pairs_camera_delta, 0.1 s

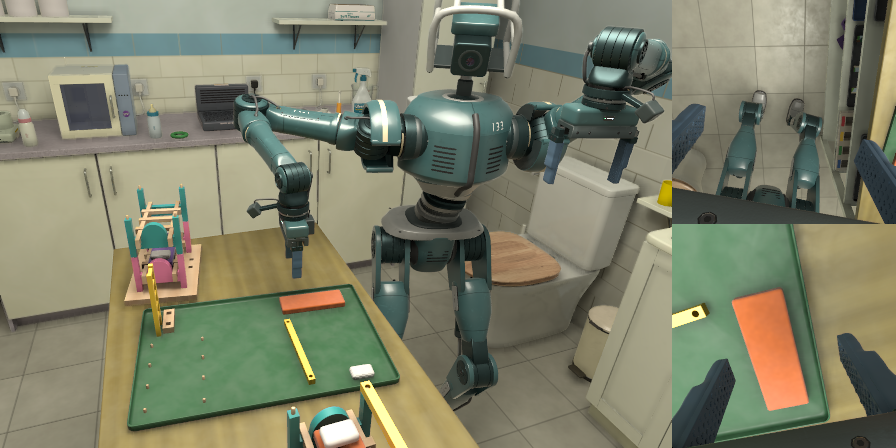R -98 89 1096, -4 89 46, -26 -45 85, 76. L 428 -84 830, -4 89 45, -99 2 -11, 110. Base. Camera 691, 4 -89 -45

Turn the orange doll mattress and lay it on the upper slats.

R: position x=+25 y=+28 z=+1 rotation rx=-0.1 ry=+0.0 rz=-0.1 | L: position x=+0 y=+0 z=+0 | base forward=+0 left=+0 turn_left=+0.0
